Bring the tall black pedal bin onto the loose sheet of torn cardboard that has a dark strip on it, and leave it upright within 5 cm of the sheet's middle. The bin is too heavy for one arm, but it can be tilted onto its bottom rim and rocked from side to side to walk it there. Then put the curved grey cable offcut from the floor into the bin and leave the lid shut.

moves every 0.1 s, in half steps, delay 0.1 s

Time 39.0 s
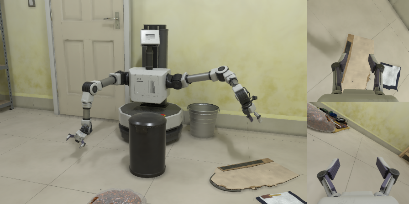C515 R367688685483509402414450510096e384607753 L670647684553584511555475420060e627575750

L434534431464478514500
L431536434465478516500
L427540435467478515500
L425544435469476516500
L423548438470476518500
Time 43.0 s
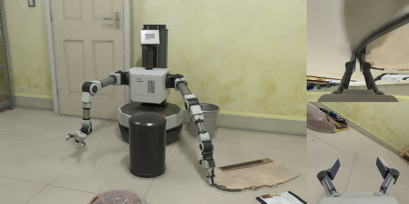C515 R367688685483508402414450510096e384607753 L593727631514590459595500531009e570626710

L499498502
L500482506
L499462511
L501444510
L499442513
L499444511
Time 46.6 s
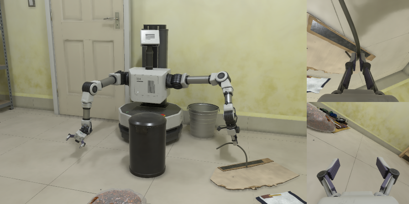C515 R367688685483508402414450510096e384607753 L646691701532593517544469584009e630587750

L507558587511486489500
L508582562507494494500
L508592539
L506588521
L503580510
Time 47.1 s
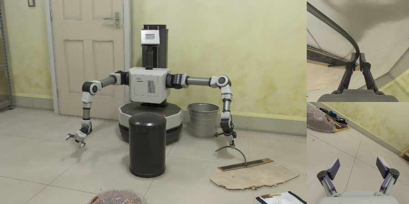C515 R367688685483509402414450510096e384607753 L649710720538588529533459585009e625595742

L499572502
L498554501
L498536499
L500518500
hold
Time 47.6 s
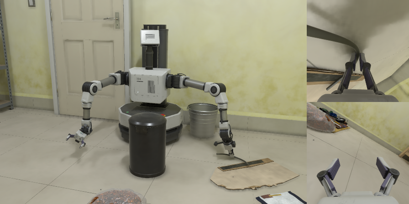C515 R367688685483509402414450510096e384607753 L649724720537588528533459585009e615603731

hold
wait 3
L502496499
hold
hold
hold
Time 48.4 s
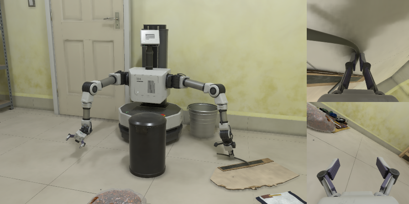C515 R367688685483509402414450510096e384607753 L649725720537589528533459585009e615604730

L496490516504508509500
L492486531511516520500
L488488540513520526500
L488494540513520526500
L488496542515522525500
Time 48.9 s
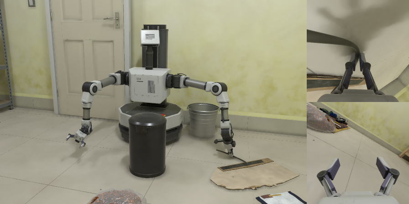C515 R367688685483508402414450510096e384607753 L647724726529591531547459578009e622601737

L488498542515522525500
L488498542515520525500
L488498542515520525500
L490504542515520525500
L490510540512520524500
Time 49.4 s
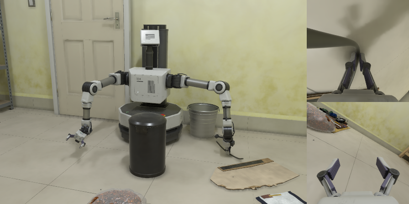C515 R367688685483508402414450510096e384607753 L645724735517591537566461564009e626601743

L495508526508512516500
L497502511504506507500
hold
hold
hold
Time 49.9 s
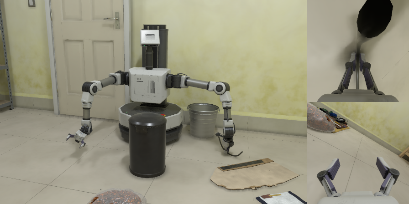C515 R367688685483509402414450510096e384607753 L644725740511591541576466555009e626602743

L499498502500498500531
hold
L499498502
hold
hold
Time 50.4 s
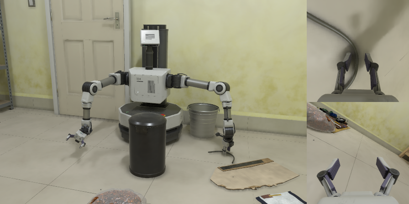C515 R367688685483509402414450510096e384607753 L644725740511591541576466555040e627602743

hold
L498486494
L496466485
L493448475
L492442471
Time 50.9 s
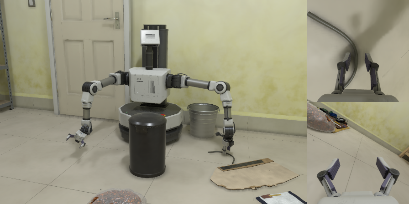C515 R367688685483508402414450510096e384607753 L643722738511591541576466555040e630600748

L496448468503508503540
L505460464504522509540
L513468461506532513540
L513474461504536515537
L511478464503536518500
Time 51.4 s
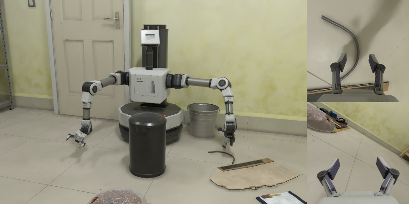C515 R367688685483509402414450510096e384607753 L644712729511590542586470542086e630596748

L507482465501536518500
L506484467499534519500
L504488468499534519500
L504492470497536519500
L504494470497536519500
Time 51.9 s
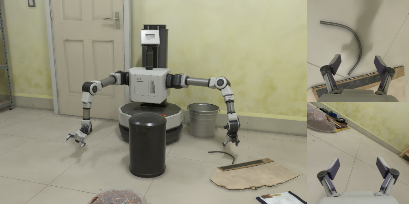C515 R367688685483509402414450510096e384607753 L645708721508592539598485514088e627595743

L504496470495534520500
L502496468493534519500
L502498468493536519500
L502498470492536517500
L502500470490534517500
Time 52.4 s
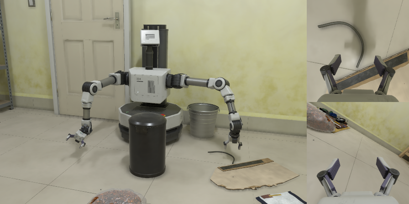C515 R367688685483509402414450510096e384607753 L646708713504594534599502484088e624595740

L504500468490536515500
L504502468489536513500
L503502466487536514500
L506500467487536512500
L505500465486536510500
